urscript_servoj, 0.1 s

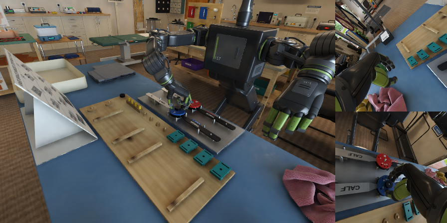R joints 90 7 -95 60 -51 90 82, 455 27 63, 1 0 -100, -86 51 0, 32, tips 15 23 124, 24 70 125, 6 70 125, -10 40 63, -22 38 57. L joints 86 78 -67 108 76 -76 30, 479 392 180, 0 1 -100, -100 -1 0, 24, tips 15 -27 125, 24 -67 125, 6 -67 125, -10 -40 66, -21 -39 60. Torso joints 324. Base. Camera 906 456 440, -57 -62 -55, -76 65 4
servoj([1.5735, 0.1180, -1.6612, 1.0434, -0.8837, 1.5689, 1.4298]) # right
rq_move(171) # right
set_thumb([0.015, 0.023, 0.124]) # right
set_index([0.024, 0.070, 0.125]) # right
set_middle([0.006, 0.070, 0.125]) # right
set_ring([-0.010, 0.040, 0.063]) # right
set_little([-0.022, 0.038, 0.057]) # right
servoj([1.5054, 1.3662, -1.1759, 1.8848, 1.3319, -1.3307, 0.5216]) # left
rq_move(191) # left
set_thumb([0.015, -0.027, 0.125]) # left
set_index([0.024, -0.067, 0.125]) # left
set_middle([0.006, -0.067, 0.125]) # left
set_ring([-0.010, -0.040, 0.066]) # left
set_little([-0.021, -0.039, 0.060]) # left
set_torso([0.324])
set_base([0.000, 0.000, 0.0000])

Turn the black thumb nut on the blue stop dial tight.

servoj([1.5784, -0.0747, -1.6896, 0.8082, -0.9574, 1.8699, 0.9863]) # right
rq_move(170) # right
set_ring([-0.010, 0.041, 0.065]) # right
set_little([-0.022, 0.039, 0.059]) # right
servoj([1.5060, 1.3657, -1.1756, 1.8857, 1.3320, -1.3317, 0.5229]) # left
set_thumb([0.015, -0.027, 0.124]) # left
set_little([-0.021, -0.039, 0.059]) # left
